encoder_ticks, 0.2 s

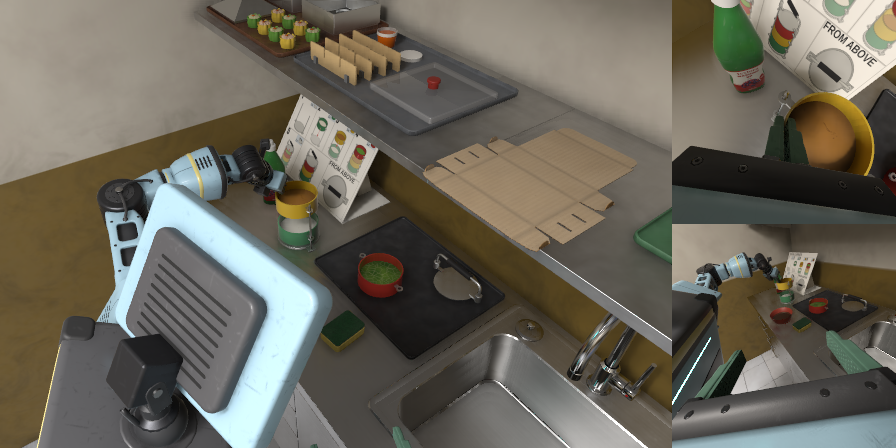R joints 83 36 -21 130 -74 72 -5, 360 -64 319, 2 95 -32, 100 -1 3, 110. L joints 79 110 -59 90 -103 58 43, 355 793 151, 38 48 -79, 80 -61 1, 4. Torso joints 431. Base. Camera 249 -407 1037, 17 74 -65, 98 -22 0
2989,2452,1809,3525,1210,2866,1993,110,2950,3301,1378,3072,874,2707,2539,4,431,0,0,2048

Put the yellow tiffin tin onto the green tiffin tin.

2989,2453,1810,3525,1210,2866,1993,110,2941,3301,1334,3080,864,2656,2566,0,431,0,0,2048
